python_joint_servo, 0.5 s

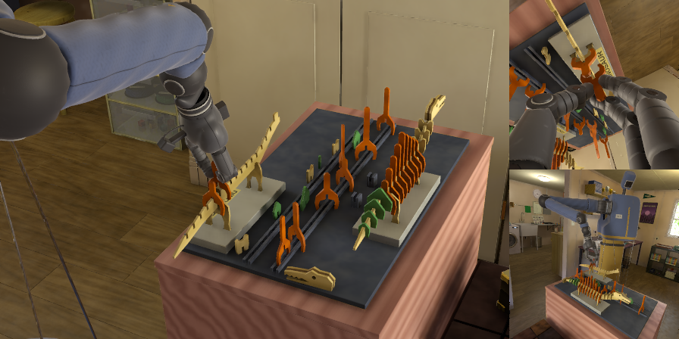R joints 92 78 -112 136 -53 -15 37, 522 -326 148, 23 29 -93, -27 94 23, 0, tips 0 -10 176, 15 15 178, -15 5 176. Torso joints 842. Base. Camera 284 -1552 927, 20 82 -53, 96 -27 -5
arm.servo_j([1.598, 1.358, -1.960, 2.376, -0.918, -0.269, 0.637])
arm.gripper.move(0.000)
arm.move_thumb(0.000, -0.010, 0.176)
arm.move_index(0.015, 0.015, 0.178)
arm.move_middle(-0.015, 0.005, 0.176)
torso.move(0.842)
base.move(0.000, 0.000, 0.000)

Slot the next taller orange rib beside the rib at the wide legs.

arm.servo_j([1.606, 1.310, -1.957, 2.361, -0.990, -0.262, 0.726])
arm.move_thumb(0.000, -0.003, 0.173)
arm.move_index(0.015, 0.006, 0.174)
arm.move_middle(-0.015, 0.004, 0.175)
base.move(0.000, 0.000, -0.001)
